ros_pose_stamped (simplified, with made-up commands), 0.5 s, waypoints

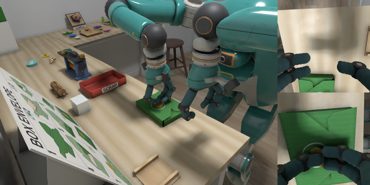R 436 -86 32, -8 1 -100, -99 10 8, 0, tips 0 -9 128, 12 6 130, -12 5 130. L 470 93 99, 1 -1 -100, 100 -10 1, 40, tips 0 29 130, 12 -28 131, -12 -28 131. Base. Camera 844 329 436, -52 -68 -53, -77 64 -7
right_pose: {position: {x: 0.4365, y: -0.0857, z: 0.0322}, orientation: {x: 0.670, y: -0.742, z: -0.028, w: 0.026}}
right_gripper: {position: 0.0000}
right_thumb: {thumb_x: 0.0000, thumb_y: -0.0086, thumb_z: 0.1284}
right_index: {index_x: 0.0115, index_y: 0.0055, index_z: 0.1300}
right_middle: {middle_x: -0.0115, middle_y: 0.0054, middle_z: 0.1304}
left_pose: {position: {x: 0.4696, y: 0.0934, z: 0.0992}, orientation: {x: 0.741, y: 0.671, z: 0.000, w: 0.004}}
left_gripper: {position: 0.0398}
left_thumb: {thumb_x: 0.0000, thumb_y: 0.0289, thumb_z: 0.1295}
left_index: {index_x: 0.0115, index_y: -0.0281, index_z: 0.1308}
left_middle: {middle_x: -0.0115, middle_y: -0.0278, middle_z: 0.1309}
base: {forward: 0.0000, left: 0.0000, turn_left: 0.000}

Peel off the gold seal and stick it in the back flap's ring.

right_pose: {position: {x: 0.4405, y: -0.0863, z: 0.0396}, orientation: {x: 0.670, y: -0.741, z: -0.028, w: 0.026}}
right_thumb: {thumb_x: 0.0000, thumb_y: -0.0075, thumb_z: 0.1284}
right_index: {index_x: 0.0115, index_y: 0.0046, index_z: 0.1294}
right_middle: {middle_x: -0.0115, middle_y: 0.0046, middle_z: 0.1295}
left_pose: {position: {x: 0.4698, y: 0.0931, z: 0.0992}, orientation: {x: 0.741, y: 0.671, z: 0.000, w: 0.004}}
left_gripper: {position: 0.0400}
left_thumb: {thumb_x: 0.0000, thumb_y: 0.0285, thumb_z: 0.1296}
left_index: {index_x: 0.0115, index_y: -0.0283, index_z: 0.1312}
left_middle: {middle_x: -0.0115, middle_y: -0.0282, middle_z: 0.1308}
